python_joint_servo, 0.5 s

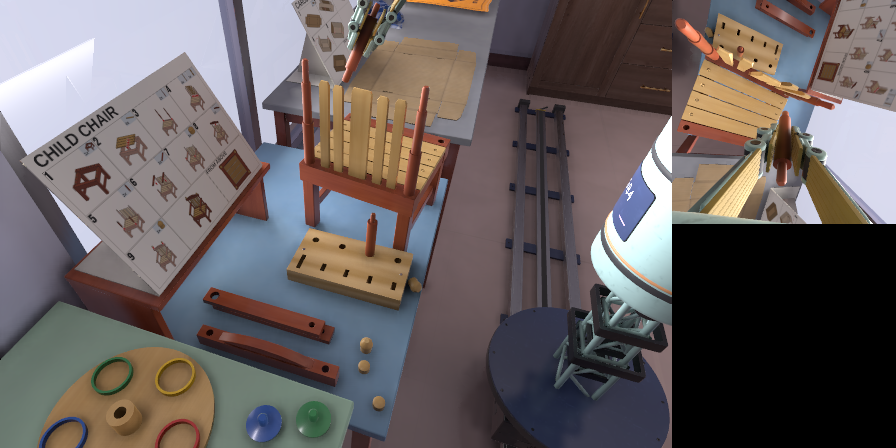R joints 6 25 129 5 4 70, 718 -72 494, 39 -4 -92, 91 17 38, 22. Torso joints 226. Base. Camera 479 778 819, 24 -68 -70, -94 -33 0
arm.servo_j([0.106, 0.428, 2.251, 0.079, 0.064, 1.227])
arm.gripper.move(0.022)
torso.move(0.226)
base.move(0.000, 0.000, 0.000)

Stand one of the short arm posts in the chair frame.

arm.servo_j([0.151, 0.609, 2.095, -0.471, 0.245, 1.707])
arm.gripper.move(0.012)
